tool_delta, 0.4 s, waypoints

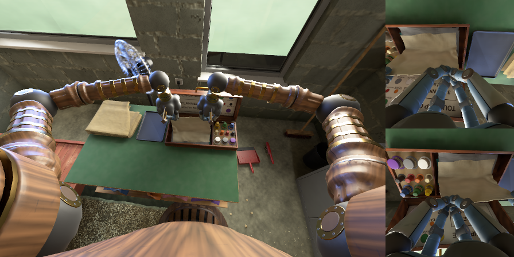R 78 688 511, -8 99 13, -66 -15 74, 0, tips 0 -10 181, 11 -2 182, -1 9 183, -11 1 184. L -111 689 517, 9 99 12, -75 14 -64, 0, tips 0 10 180, 12 4 181, 0 -8 183, -14 -4 181. Camera 1709, 0 85 53, 100 0 0

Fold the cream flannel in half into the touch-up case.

R491508517495495499500t500528480i458502468m501456468r546499468 L491493518506494501500t500473481i459496470m500543469r542503470
